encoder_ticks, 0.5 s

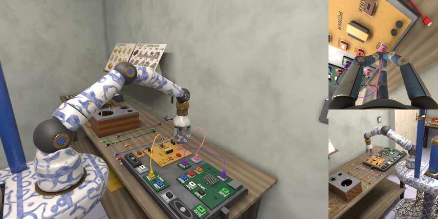R joints -15 54 -21 68 16 62 -5, 640 21 99, -2 -5 -100, 100 -2 -2, 1, tips 0 -11 148, 7 3 147, -7 3 146. Torso joints 564. Base. Camera 17 -637 588, 57 75 -33, 80 -60 2
1879,2661,1807,2825,2230,2752,1991,1,0,-11,148,7,3,147,-7,3,146,564,0,0,2048

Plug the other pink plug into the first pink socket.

1880,2671,1808,2819,2230,2750,1993,0,0,-7,147,6,5,147,-3,2,145,564,0,0,2048
